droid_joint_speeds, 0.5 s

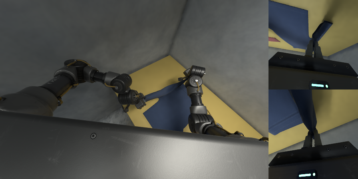R joints 23 10 -6 83 19 -81 40, 630 -382 907, 40 -23 -89, 79 58 21, 9. L joints 62 14 -97 119 -60 -53 122, 380 -25 946, 31 -43 -85, 80 60 0, 6. Torso joints 885. Base. Camera 117 7 1563, 49 5 -87, 11 -99 0

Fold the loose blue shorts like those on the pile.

[0.31, -0.12, -0.07, -0.49, -0.07, 0.18, 0.01, 0.95, 0.04, 0.15, 0.04, -0.09, 0.16, 0.11, -0.19, 0.94, -0.001, -0.070, 0.002, -0.116]
